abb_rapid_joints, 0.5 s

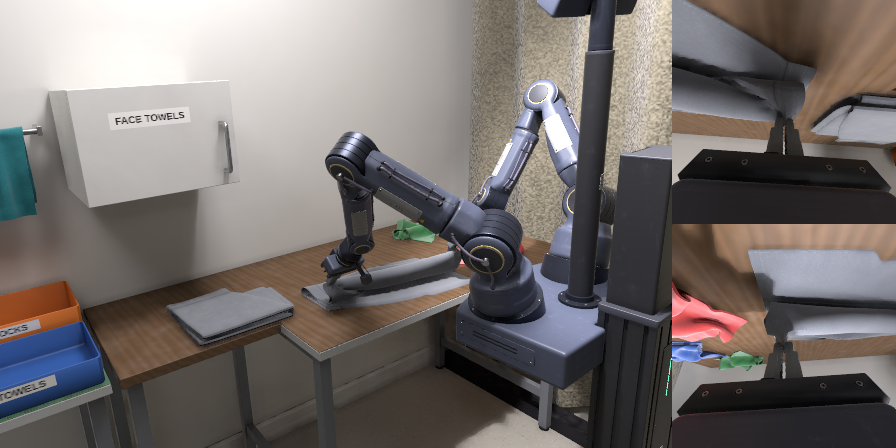R joints 2 38 12 132 -138 42 134, 472 -158 120, 67 -2 -74, 4 100 0, 4. L joints 25 48 20 108 -142 26 111, 588 243 80, 67 -2 -74, 4 100 0, 3. Torso joints 538. Base. Camera -561 1053 665, 77 -57 -28, -60 -80 -6
T_ROB_R: MoveAbsJ [2.3,37.9,12.1,131.9,-138.3,41.9,134.3], vmax, fine, tool0;
T_ROB_R: g_MoveTo 4.0;
T_ROB_L: MoveAbsJ [25.2,47.6,19.9,107.8,-141.9,25.6,110.6], vmax, fine, tool0;
T_ROB_L: g_MoveTo 2.6;
Set_torso [538.0];
Set_base [0.0,0.0,0.0];

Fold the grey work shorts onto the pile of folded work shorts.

T_ROB_R: MoveAbsJ [-5.9,27.3,6.2,121.1,-110.2,27.8,107.2], vmax, fine, tool0;
T_ROB_R: g_MoveTo 3.4;
T_ROB_L: MoveAbsJ [18.2,43.2,14.1,104.1,-129.8,19.3,103.5], vmax, fine, tool0;
T_ROB_L: g_MoveTo 2.9;
Set_base [-0.1,0.0,0.0];
